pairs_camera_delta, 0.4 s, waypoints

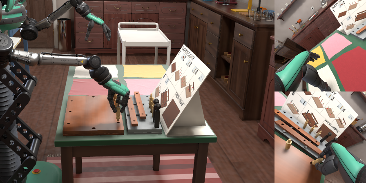R -71 71 1446, -3 94 34, 99 -1 12, 5, tips 15 31 124, 16 57 126, 7 45 62, -11 43 56, -22 42 51. L -211 -281 1959, -2 94 34, -99 2 -12, 96, tips 15 12 123, 21 -106 124, 4 -106 125, -13 -107 122, -28 -104 102. Base. Camera 1406, 3 -94 -34

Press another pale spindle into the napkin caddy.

R: position x=-1 y=+6 z=+2 grip=-5 thumb thumb_x=+1 thumb_y=+10 thumb_z=-2 index index_x=+1 index_y=-8 index_z=-2 ring ring_x=+0 ring_y=-1 ring_z=+0 little little_x=+1 little_y=-1 little_z=+0 | L: position x=+0 y=+0 z=+0 rotation rx=-0.1 ry=+0.0 rz=+0.0 | base forward=+0 left=+0 turn_left=+0.0
